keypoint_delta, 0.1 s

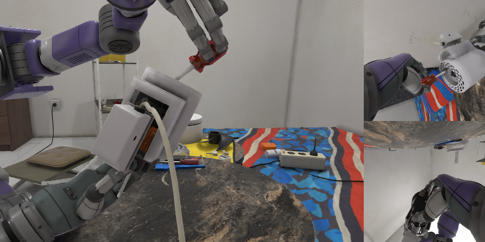R -60 135 342, 72 -69 2, 22 26 94, 76, tips 23 4 124, 21 95 126, 5 94 125, -12 93 122. L 35 -19 359, 54 80 25, -18 -18 97, 20, tips 16 -30 124, 24 -64 125, 6 -64 125, -10 -43 55. Camera 375, 0 23 97, 100 -2 0

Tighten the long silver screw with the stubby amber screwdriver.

R501498500502503515495496487t498560481i499462497m500481497r500491500 L499499500503503485497497513t502484495i499508497m500507497r500500500
